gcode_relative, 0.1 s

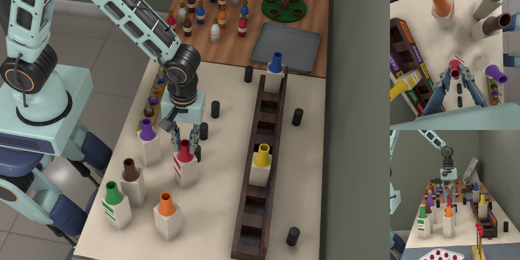R 429 -38 948, 0 1 -100, -100 0 0, 26. Base. Camera 606 -750 1903, -13 62 -77, 98 20 0

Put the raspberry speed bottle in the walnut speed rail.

G91 G1 X0.0 Y0.0 Z2.9 A0.0 B0.0 C0.0 S0.6
